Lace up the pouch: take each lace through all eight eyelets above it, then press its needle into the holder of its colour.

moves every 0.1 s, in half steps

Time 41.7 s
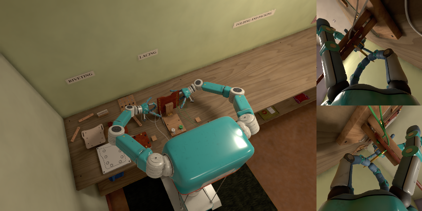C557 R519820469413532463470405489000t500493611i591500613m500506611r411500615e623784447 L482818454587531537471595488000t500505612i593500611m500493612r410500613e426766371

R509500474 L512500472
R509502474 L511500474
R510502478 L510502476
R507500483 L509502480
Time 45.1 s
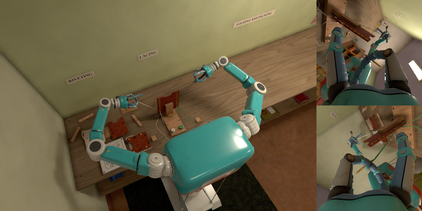C557 R554764474413531463546530417000t500494611i576500621m500506611r424500621e650768444 L454762432588531536473469591000t500505611i576500622m500493612r425500622e410744340

R552390481511494520500 L477390453523506492500
R551390478505496524500 L480390450519504486500
R550390476501498527500e526488485 L481390448519502482500
R549392473499498528500 L482392446518502479500
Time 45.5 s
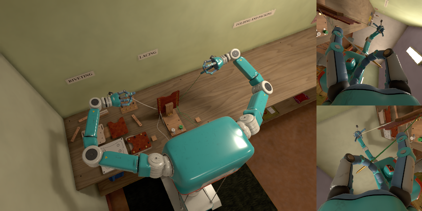C557 R565738470409518462542543420000t500494611i576500621m500506611r424500621e656762442 L449737421591518538473456586000t500505611i576500622m500493612r425500622e409739330

R549392471496498529500 L484392447518502477500
R547392472494500530500 L485392448517500475500
R546390474494500530500 L485390450516500474500e504474465
R545390476493500527500 L486390452514500473500
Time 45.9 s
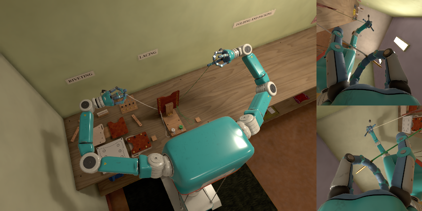C557 R575714464408496461532548419000t500494611i576500621m500506611r424500621e660760439 L446712410592496538465451580000t500505611i576500622m500493612r425500622e409734321

R544390478493500527500 L484388456514500473500
R543388482491500526500 L481388459513500475500
R539386484489500526500 L480388461510500476500
R539386486490500524500 L481386463508500475500
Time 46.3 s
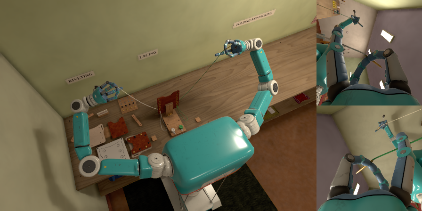C557 R584691461410478462524548416000t500494611i576500621m500506611r424500621e660754440 L442690402590478537457451576000t500505611i576500622m500493612r425500622e410731317

R540386489492500525500 L480384465510500476500
R540384489492500525500 L482384466510500476500
R537386490490500524500 L481386468510500476500
R537386490489500526500 L481384468510500476500e508474521
